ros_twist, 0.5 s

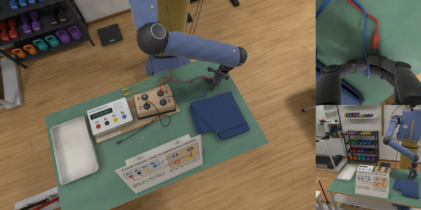R 591 224 1, -1 0 -100, -81 59 1, 0, tips 0 -13 157, 15 5 159, -15 14 159. Base. Camera 1032 -166 1047, -30 0 -95, 9 100 -3

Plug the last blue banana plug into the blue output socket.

twist: {linear: {x: 0.001, y: 0.000, z: 0.041}, angular: {x: 0.00, y: 0.00, z: 0.00}}
gripper: {position: 0.000}
thumb: {thumb_x: 0.000, thumb_y: -0.006, thumb_z: 0.004}
index: {index_x: 0.000, index_y: 0.002, index_z: 0.003}
middle: {middle_x: 0.000, middle_y: 0.003, middle_z: 0.003}
cmd_vel: {linear: {x: 0.000, y: 0.000}, angular: {z: 0.000}}
